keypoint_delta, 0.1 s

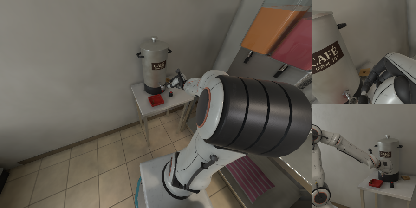R 97 491 657, -65 63 42, 54 0 84, 0, tips 24 50 154, 26 79 156, 9 64 89, -14 60 79, -31 59 72. Base. Camera 692, 0 74 67, 100 0 0

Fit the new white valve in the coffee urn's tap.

R488500510498499497502499505t501504499i500497498m500500500r500500500l501500501 B500500500
